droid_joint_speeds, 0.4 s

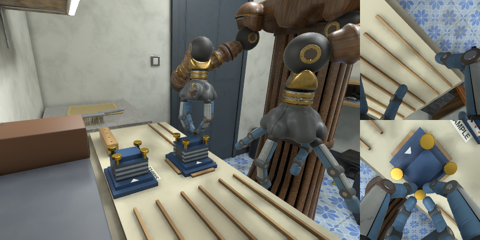R joints 16 56 -70 109 58 -111 165, 583 79 130, 7 8 -99, 7 -100 -7, 24, tips 0 -22 178, 21 0 179, 0 22 178, -22 -1 178. L joints 77 95 -105 123 86 -74 50, 531 409 115, 0 0 -100, -100 -6 0, 88, tips 0 54 179, 146 0 158, 0 -54 179, -146 0 157. Torso joints 367. Camera 951 688 391, -42 -85 -31, -90 44 2

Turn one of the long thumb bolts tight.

[0.08, 0.27, -0.26, 0.00, 0.24, 0.25, -1.69, 0.86, 0.000, 0.000, 0.000, 0.000, 0.000, 0.000, 0.000, 0.002, 0.001, 0.000, 0.000, 0.000, 0.00, 0.00, 0.01, 0.00, 0.01, 0.00, 0.00, 0.55, 0.000, 0.000, 0.000, 0.000, 0.000, 0.000, 0.000, 0.000, 0.000, 0.000, 0.000, 0.000, -0.004]
